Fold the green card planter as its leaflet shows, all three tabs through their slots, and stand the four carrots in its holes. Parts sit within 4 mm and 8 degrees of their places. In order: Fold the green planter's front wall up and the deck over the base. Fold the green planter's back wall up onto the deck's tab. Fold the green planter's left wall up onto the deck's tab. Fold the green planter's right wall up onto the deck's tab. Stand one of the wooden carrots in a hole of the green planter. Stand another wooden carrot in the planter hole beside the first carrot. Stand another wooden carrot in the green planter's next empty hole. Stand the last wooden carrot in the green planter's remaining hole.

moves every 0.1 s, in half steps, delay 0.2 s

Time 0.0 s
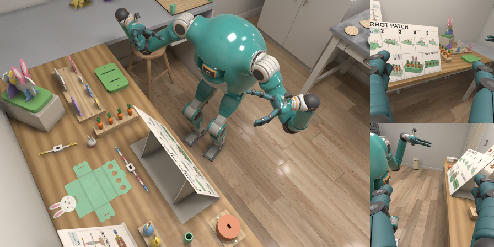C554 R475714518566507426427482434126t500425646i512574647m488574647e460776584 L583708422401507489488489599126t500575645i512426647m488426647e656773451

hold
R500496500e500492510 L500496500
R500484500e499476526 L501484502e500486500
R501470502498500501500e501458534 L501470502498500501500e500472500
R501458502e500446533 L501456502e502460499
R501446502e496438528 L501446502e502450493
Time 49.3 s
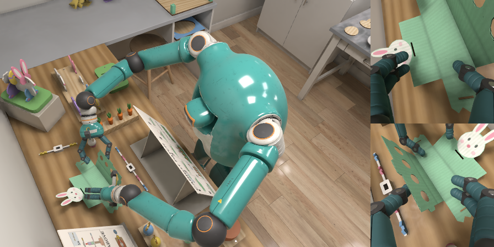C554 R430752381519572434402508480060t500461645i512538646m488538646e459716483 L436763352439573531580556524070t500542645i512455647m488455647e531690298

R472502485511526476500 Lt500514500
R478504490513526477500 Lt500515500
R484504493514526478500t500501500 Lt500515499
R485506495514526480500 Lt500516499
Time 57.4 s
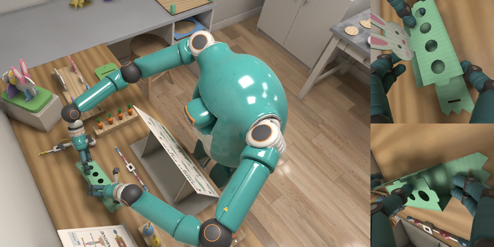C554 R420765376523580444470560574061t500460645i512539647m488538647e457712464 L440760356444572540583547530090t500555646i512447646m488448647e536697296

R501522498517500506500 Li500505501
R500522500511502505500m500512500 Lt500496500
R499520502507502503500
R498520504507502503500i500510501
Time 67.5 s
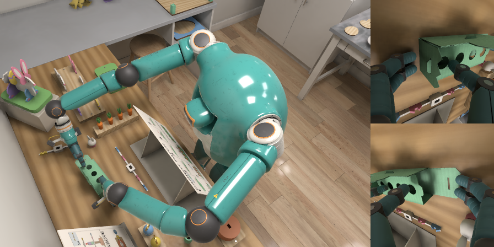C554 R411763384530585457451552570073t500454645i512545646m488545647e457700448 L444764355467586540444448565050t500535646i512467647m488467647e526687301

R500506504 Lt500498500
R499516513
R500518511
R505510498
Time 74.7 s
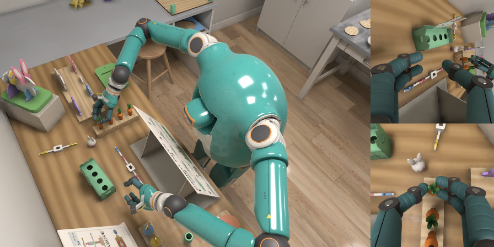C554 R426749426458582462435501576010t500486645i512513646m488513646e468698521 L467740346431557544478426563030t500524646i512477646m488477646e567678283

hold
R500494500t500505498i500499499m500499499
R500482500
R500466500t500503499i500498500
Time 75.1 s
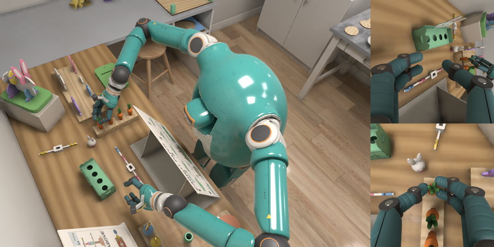C554 R426749426458582462435501576009t500486645i512512646m488513646e468698521 L467740346431557544478426563030t500524646i512477646m488477646e567678283

R500452500m500497500
R504440491500496500500
R514432469500490500500i500497499
R519444443500484500500
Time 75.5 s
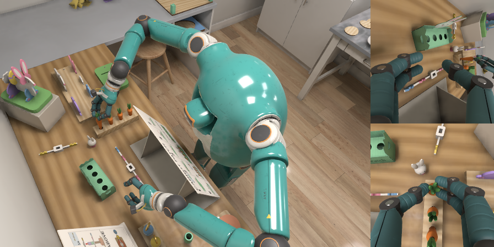C554 R426741426458582462435501576008t500488645i512512647m488513646e467694522 L467740346431557544478426563030t500524646i512477646m488477646e567678283

R515472414500480500500e460506434
R497492400500478500500
R471494399500476500500
R459494402500476500500
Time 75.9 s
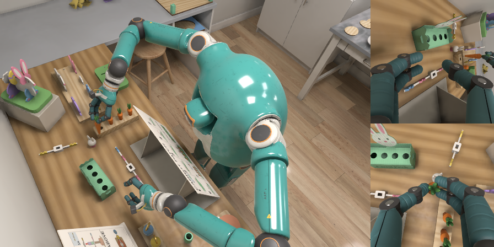C554 R429732412463582457425501567008t500487645i512512646m488512647e461692513 L467740346431557543478426563030t500524646i512477646m488477646e567678283

R459494400500476500500
R486496399500476500500
R526500404499478502500
R556502411499478502500e493504433
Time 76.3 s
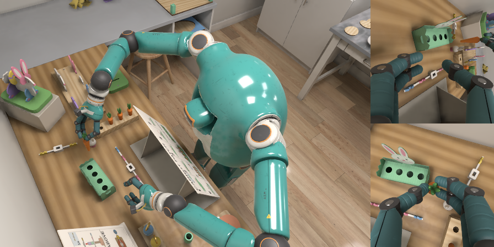C554 R422730390471582451415501552008t500487645i512512646m488512647e454695493 L467740346431557543478426563030t500524646i512477646m488477646e567678283

R568502417499476502500e496502437
R569504419500478500500e498504436
R566510422500482500500e502510433
R555510432498488499500e504508443
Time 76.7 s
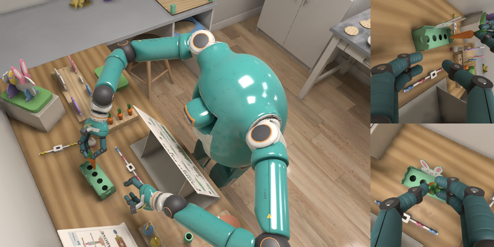C554 R434731371480582446407501536008t500487645i512512646m488512647e452696477 L467740346431557543478426563030t500524646i512477646m488477646e567678283

R537518451
R519518471
R506510487
hold
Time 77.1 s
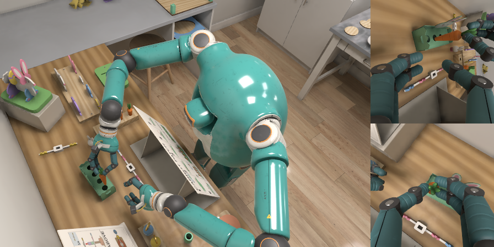C554 R444734358484582445404502530008t500487645i512512646m488512647e452698464 L467740346431557544478426563030t500524646i512477646m488477646e567678283

R500500500
hold
R498504499505500502500
R494512495513500506500
R493518490517500506500
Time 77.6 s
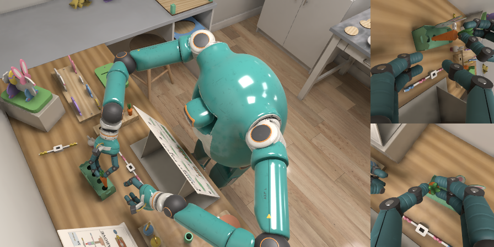C554 R445735357484582445405502530008t500487645i512512646m488512647e453699463 L467740346431557544478426563030t500524646i512477646m488477646e567678283

R494522489520500505500
R495528491515500505500
R497536497507500503500
R500542500
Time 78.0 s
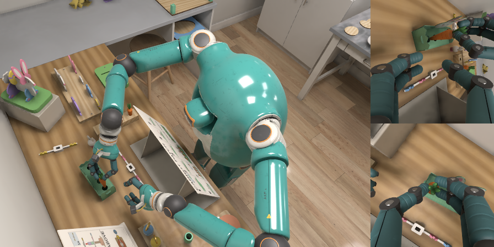C554 R443738355481587454405495529008t500487645i512512646m488512647e453697456 L467740346431557544478426563030t500524646i512477646m488477646e567678283

R498540499
R500534500
R500526500
R500518500
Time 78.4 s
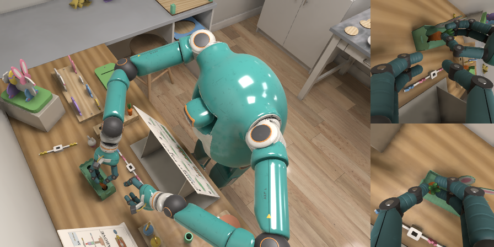C554 R443747355480588457405492529008t500487645i512512646m488512647e455700454 L467740346431557544478426563030t500524646i512477646m488477646e567678283

R500512500
R500508500t500501500i500499500m500498499
Rt500499500i500501500m500501500
Rt500498500i500502500m500502500
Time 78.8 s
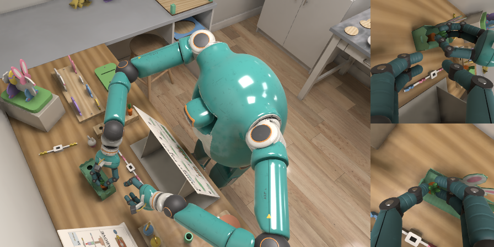C554 R443751355480588457405492529007t500487645i512512646m488512647e455703454 L467740346431557544478426563030t500524646i512477646m488477646e567678283

Rt500497500i500503500m500504500
Rt500496500i500504500m500505500
Rt500495500i500505500m500505500
Rm500504500
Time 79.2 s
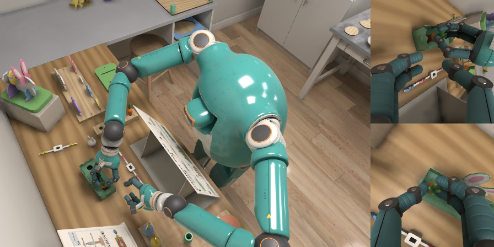C554 R443752355480588457405492529011t500486645i512514646m488514647e455703455 L467740346431557544478426563030t500524646i512477646m488477646e567678283

hold
hold
Rt500499500i500501500
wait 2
R504484506t500498500i500502500m500502500
R505468518
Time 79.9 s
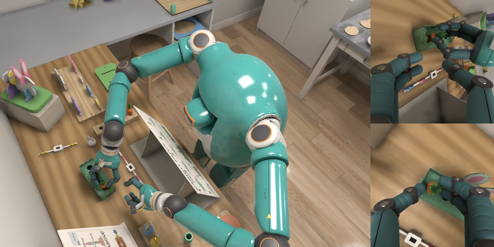C554 R443752355480588457405492529021t500480645i512519647m488519646e455703455 L467740346431557544478426563030t500524646i512477646m488477646e567678283

R496458533e487472529
R480458548e485472544
R457466562498502499500e486480560
R438480573497504497500e489490572
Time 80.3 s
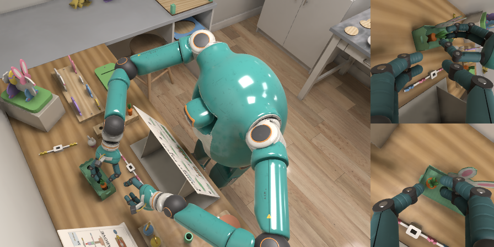C554 R443746359480588457405492529025t500479645i512520647m488521647e454700458 L467740346431557544478426563030t500524646i512477646m488477646e567678283

R426482576496504498500e494490576
R426484576494504499500e498490572
R429486580495504498500
R438486584495506498500
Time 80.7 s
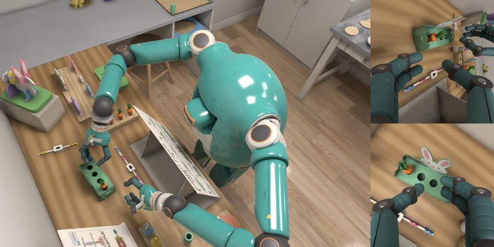C554 R431740373479587456405494531025t500478645i512521647m488521647e451696473 L467740346431557544478426563030t500524646i512477646m488477646e567678283

R472488591496506500500
R511490597496504500500
R540490597495504498500
R553490592495506498500e536478604
